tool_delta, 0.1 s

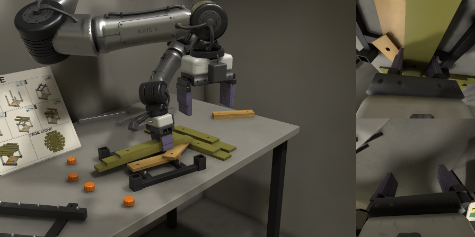R 57 268 820, 0 100 0, 87 0 50, 94. L -54 534 1208, 15 98 -9, -53 16 83, 47. Base. Camera 1317, 0 35 94, 100 1 0

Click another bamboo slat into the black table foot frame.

R499500499500500500500 L497501511489505501510 B500500500
